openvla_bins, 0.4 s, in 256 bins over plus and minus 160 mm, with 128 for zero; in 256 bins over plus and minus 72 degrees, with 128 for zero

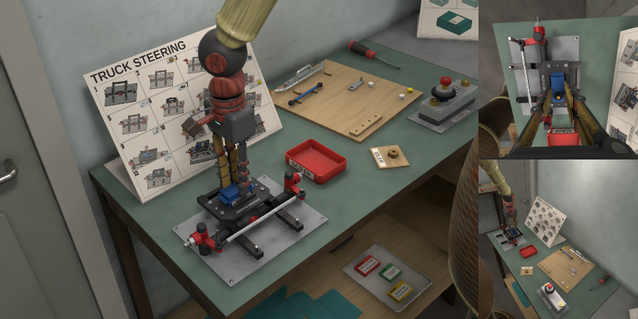R -6 42 1001, 8 79 61, -62 -44 65, 29. Base. Camera 1621, -7 -79 -61

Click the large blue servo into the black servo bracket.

129 134 132 128 128 128 1 128 128 128
